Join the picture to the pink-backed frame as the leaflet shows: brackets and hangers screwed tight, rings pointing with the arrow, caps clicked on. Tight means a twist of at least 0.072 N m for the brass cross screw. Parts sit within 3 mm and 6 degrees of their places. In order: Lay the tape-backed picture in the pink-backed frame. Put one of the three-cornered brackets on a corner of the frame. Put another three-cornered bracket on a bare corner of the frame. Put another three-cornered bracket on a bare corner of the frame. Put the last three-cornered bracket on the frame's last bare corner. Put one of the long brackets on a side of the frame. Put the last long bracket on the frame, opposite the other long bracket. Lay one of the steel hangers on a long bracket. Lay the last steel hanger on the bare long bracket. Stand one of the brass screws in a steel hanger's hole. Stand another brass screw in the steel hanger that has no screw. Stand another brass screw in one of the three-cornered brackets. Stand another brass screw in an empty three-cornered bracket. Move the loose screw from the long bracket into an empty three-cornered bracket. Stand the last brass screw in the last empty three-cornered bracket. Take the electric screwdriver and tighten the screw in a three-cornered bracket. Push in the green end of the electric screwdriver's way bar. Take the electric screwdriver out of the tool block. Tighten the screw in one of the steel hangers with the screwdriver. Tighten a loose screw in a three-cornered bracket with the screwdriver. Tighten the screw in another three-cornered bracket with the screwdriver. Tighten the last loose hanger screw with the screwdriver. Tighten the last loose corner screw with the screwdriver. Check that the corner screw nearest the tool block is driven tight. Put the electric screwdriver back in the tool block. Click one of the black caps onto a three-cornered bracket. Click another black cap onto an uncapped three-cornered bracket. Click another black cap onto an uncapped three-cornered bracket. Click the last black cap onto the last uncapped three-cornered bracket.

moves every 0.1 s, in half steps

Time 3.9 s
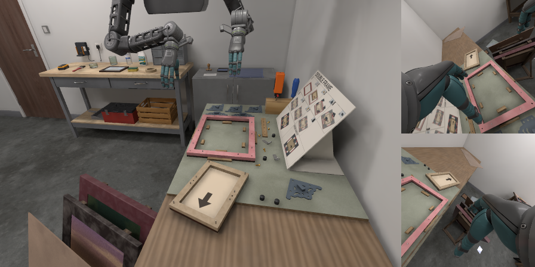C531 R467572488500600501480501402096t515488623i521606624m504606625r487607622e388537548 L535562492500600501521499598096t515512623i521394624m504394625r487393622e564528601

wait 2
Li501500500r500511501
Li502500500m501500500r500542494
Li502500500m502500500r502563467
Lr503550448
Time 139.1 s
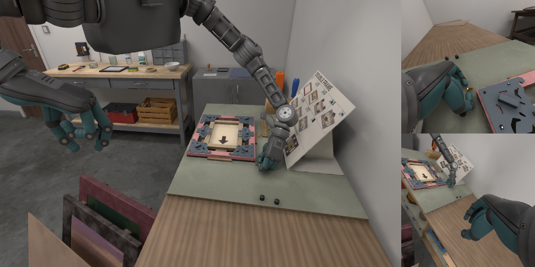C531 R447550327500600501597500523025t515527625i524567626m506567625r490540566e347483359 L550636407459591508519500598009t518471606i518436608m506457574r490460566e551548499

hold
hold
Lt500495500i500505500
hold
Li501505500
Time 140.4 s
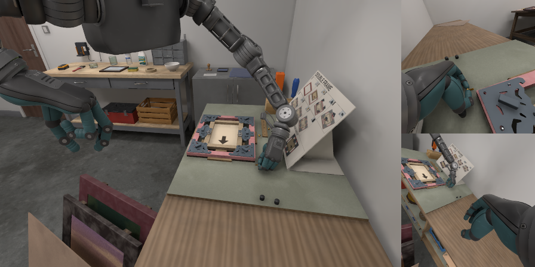C531 R447550327500600501597500523025t515527625i524567626m506567625r490540566e347483359 L550636407459591508519500598000t518465606i519445607m506457573r490460565e551548498

Li500503499m500500497r500500497
Lt500498500i500502500m500500497r500500497
Lm500500497
Lr500499498
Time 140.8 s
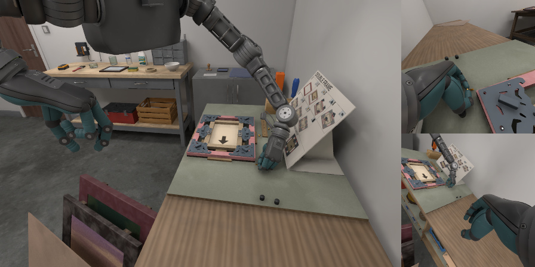C531 R447550327500600501597500523025t515527625i524567626m506567625r490540566e347483359 L550636407459591508519500598000t517465606i519446608m506456569r490460561e551548498

L499502502
hold
Lt501497499i501503499m500499499
Li501503498m500499498r500499499
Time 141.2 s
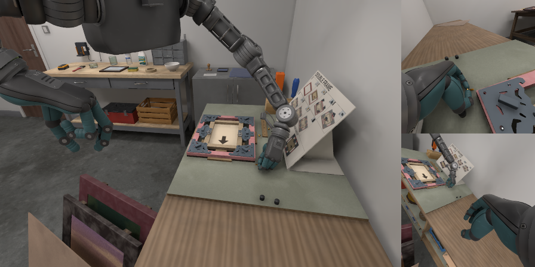C531 R447550327500600501597500523025t515527625i524567626m506567625r490540566e347483359 L550636407459591508519500598000t517464606i519446608m506456568r490459560e551548498

Lm500499498r500499498
Lm500500498
Lm500500498r500500498
hold
R501502503
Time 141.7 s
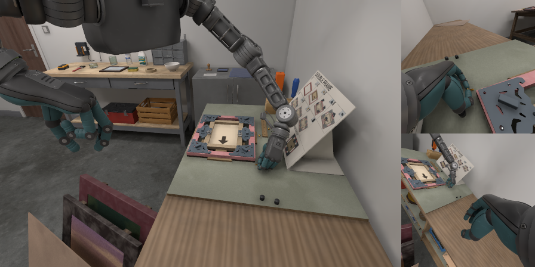C531 R447550327500600501597500523025t515527625i524567626m506567625r490540566e347483359 L550636407459591508519500598000t518464606i519446607m506455565r490458558e551548498

R515512517501498498500 L500496500
R532524534501496496500 L499490502
R549538553502492494500 L501480503i500503499
R557546563502488489500 L502470504499498497500t500499499i500502499m500500501r500500501
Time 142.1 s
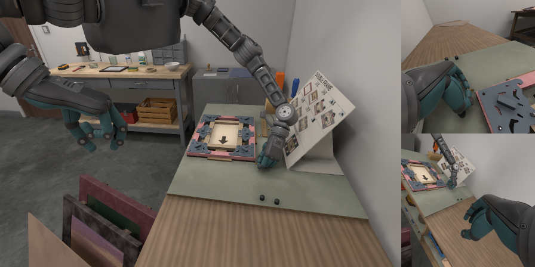C531 R453554333502600501597498526025t515527625i524567626m506567625r490540566e349485357 L550634407459591508519500598000t518464606i519446608m506455565r490458557e552547500

R562550569503486488500 L500464510500492490500m500500502r500500502
R562552569503484488500 L497460519498488482500
R562554569505484486500 L491464530497484476500m500501502r500501502
R562554566506484487500 L492468536497480472500
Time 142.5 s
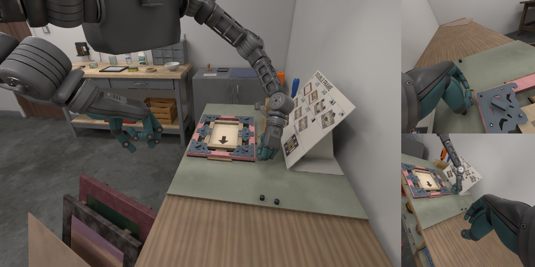C531 R466565347511599505593488536025t515527625i524567626m506567625r490540566e356492350 L550627411470595504511499599000t518465606i519446608m506456567r490458559e557541511

R560554565506486487500 L489474538499480470500
R560554565505486489500 L487476540499480470500t500497499i500503499
R560554565505486489500 L486482541499480470500t500496499m500499499r500499499
R560556565506484487500 L487486544500478468500
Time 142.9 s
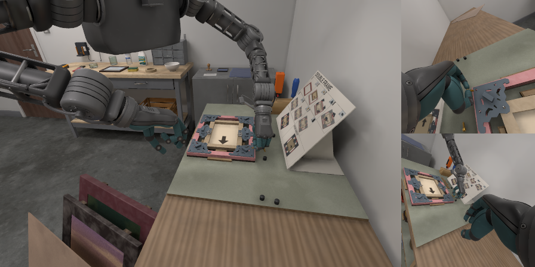C531 R479576361518598511587479545025t515527625i524567626m506567625r490540566e367502343 L548622419491600501497499600000t518464606i519446608m506456567r490459560e557536525

R558560564506484487500 L490488544502478468500i501504498m500499498r500499498
R558560564506484487500e564562483 L492490543505478467500
R558562561506486487500 L492492543505478467500t501496498
R557566558508486488500 L491492542505478467500
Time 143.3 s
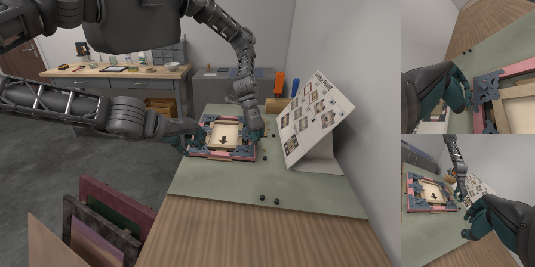C531 R491589374525595518579469553025t515527625i524567626m506567625r490540566e380516339 L547620429513599504481499598000t517464606i519446608m506455565r490458558e551539534

R553572558507486490500 L490494544508478467500
R549574553507486490500 L491496545510478468500
R540570541506488492500 L490498544511478469500
R527562531504492493500 L488500543512478467500
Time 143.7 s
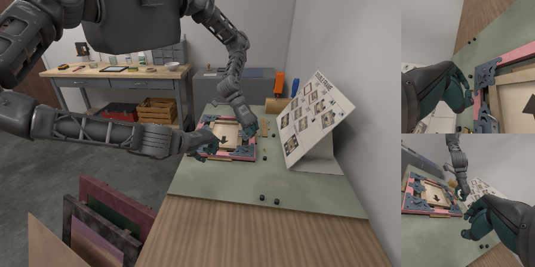C531 R502604386529592526571461559025t515527625i524567626m506567625r490540566e392532343 L546618438534593514465499594000t518464606i519446608m506455565r490458558e545544538

R516540516 L488502543514478468500e477528491
L489502541514480468500
L491504542516480470500
R498498499500498500500 L491506542516478472500
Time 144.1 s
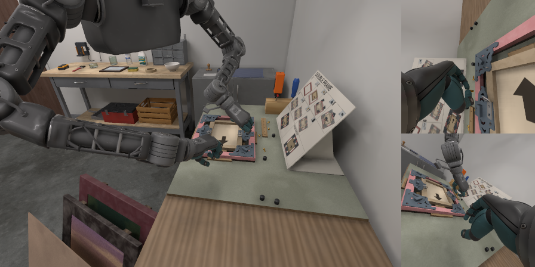C531 R504609388530592527570460559025t515527625i524567626m506567625r490540566e394537345 L545618448550581529451499587000t518464606i519446608m506455565r490458558e540549536

L491510545518478474500
R500500500500500500500 L494512542521478473500
L491518538519482476500
R500500500 L493522532515484481500
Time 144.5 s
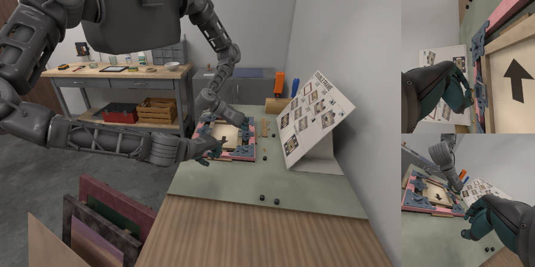C531 R503609388530592527570460560025t515527625i524567626m506567625r490540566e394537345 L543620457558567547439498579000t518464606i519446608m506455565r490458558e534556533

L498522525511490488500t500498499i500503498
L498520513504494493500m500500501r500500501
L498514506502498497500m500501502r500501501
Lr500501502
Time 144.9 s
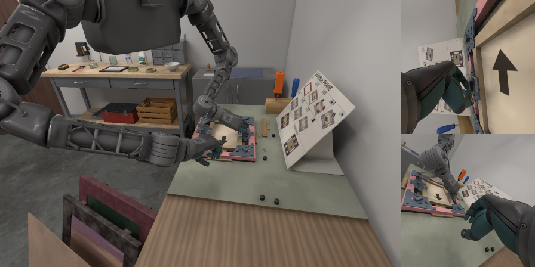C531 R504609388530592527570460560025t515527625i524567626m506567625r490540566e394537345 L543624461560561553434499575000t518464606i519446608m506456566r490458559e531558531

hold
hold
hold
L503500499500500507500
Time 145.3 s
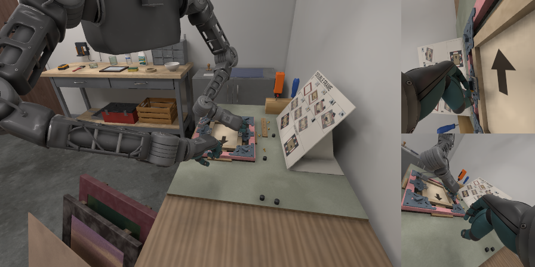C531 R504609388530592527570460560025t515527625i524567626m506567625r490540566e394537345 L543624461559561553435498576000t518464606i519446608m506457567r490459560e531558531

L504502498501498513500
L505504496502498518500
L504504493501498523500
L503506495501498523500
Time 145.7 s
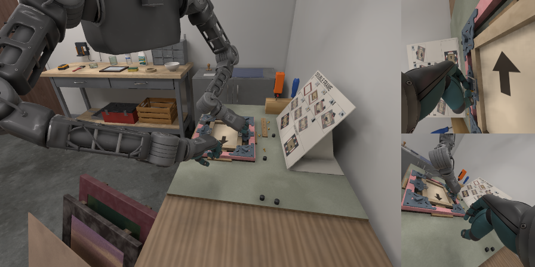C531 R504609388530592527570460560025t515527625i524567626m506567625r490540566e394537345 L543625460550568555434488575000t518464606i519446608m506457567r490459560e533557532

L503506495502498518500e514490500
L501506498501500513500
L501504498500500507500
L499506502
